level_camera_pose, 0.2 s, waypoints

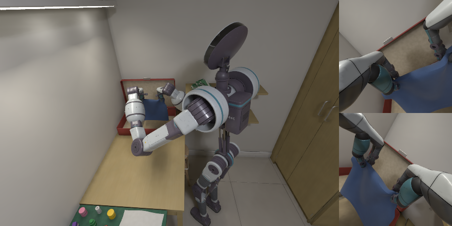R -122 706 1287, -11 94 32, -36 -34 87, 3, tips 22 40 154, 30 63 155, 5 64 155. L -295 706 1296, 0 94 34, 3 34 -94, 3, tips 20 -40 153, 32 -63 155, 6 -64 155. Base. Camera 1056, -3 56 83, 100 6 0
R469676572489594532464466587003t500500500i500500500m500500500 L426677574500594534503534406003t500500500i500500500m500500500 B500500500

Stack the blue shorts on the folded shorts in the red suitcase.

R471676580489593535464464586000t503530488i498480490m501489494 L428677582500593536504536407000t504470489i497519492m501511494
